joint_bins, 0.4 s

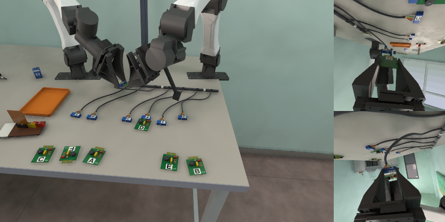R joints 35 -29 148 5 72 -12, 287 -86 100, 47 71 -53, -83 55 0, 31. L joints 34 24 86 60 32 -82, 327 -29 122, -40 -76 -52, 86 -50 6, 44. Camera 901 11 463, -77 9 -63, 8 100 4

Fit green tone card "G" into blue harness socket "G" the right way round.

127 128 128 128 127 128 72 128 128 130 125 128 129 115
